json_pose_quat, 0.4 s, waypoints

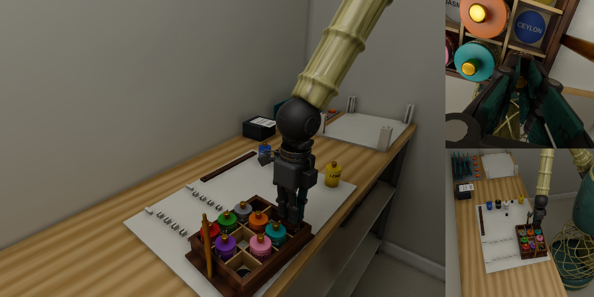R 493 60 965, 1 1 -100, 3 -100 -1, 11. Base. Camera 186 482 1390, 71 -54 -44, -63 -78 -6
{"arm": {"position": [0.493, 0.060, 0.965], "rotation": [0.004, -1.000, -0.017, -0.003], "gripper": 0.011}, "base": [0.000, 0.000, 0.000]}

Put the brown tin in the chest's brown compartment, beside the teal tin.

{"arm": {"position": [0.492, 0.060, 0.965], "gripper": 0.028}}
